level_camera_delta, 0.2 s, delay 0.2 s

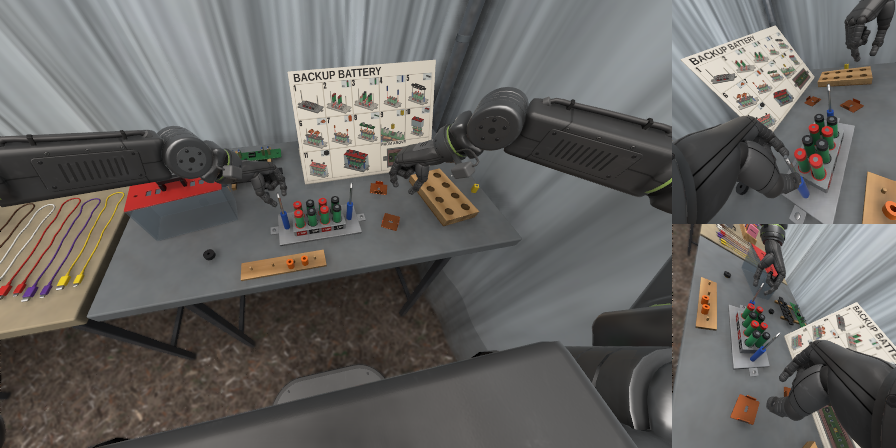R 148 354 372, 0 100 0, -83 0 56, 14, tips 13 21 105, 13 57 105, 6 37 62, -8 34 55, -18 32 50. L -132 386 371, 34 93 -16, -44 0 -90, 13, tips 13 -21 104, 13 -58 105, 6 -36 62, -8 -33 56, -18 -33 50. Base. Camera 508, 0 80 61, 100 0 0

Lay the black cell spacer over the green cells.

R500500500500500500499t500500500i500500500m500500500r500500501l500500500 L500499500500500500509t500508502i500491502m499499510r500500499l501500499 B500500500
